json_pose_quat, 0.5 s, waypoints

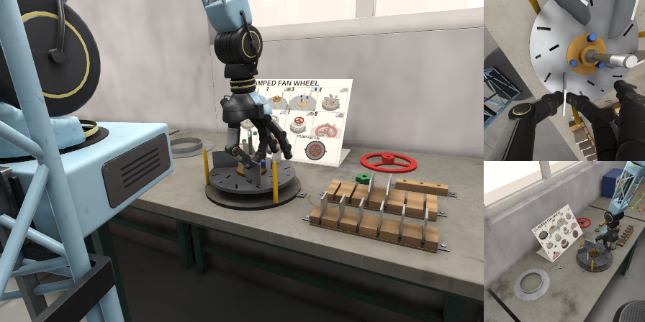R 484 -152 119, 4 -5 -100, 77 -63 6, 0, tips 0 -11 175, 30 98 175, 0 10 177, -30 94 176. Base. Camera -235 -378 400, 88 31 -35, 31 -95 -6
{"arm": {"position": [0.484, -0.152, 0.119], "rotation": [0.031, 0.903, 0.429, 0.009], "gripper": 0.000, "thumb": [0.000, -0.011, 0.175], "index": [0.030, 0.098, 0.175], "middle": [0.000, 0.010, 0.177], "ring": [-0.030, 0.094, 0.176]}, "base": [0.000, 0.000, 0.000]}

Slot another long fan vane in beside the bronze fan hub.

{"arm": {"position": [0.484, -0.152, 0.111], "thumb": [0.000, 0.006, 0.166], "index": [0.030, 0.098, 0.176], "middle": [0.000, -0.019, 0.161]}}
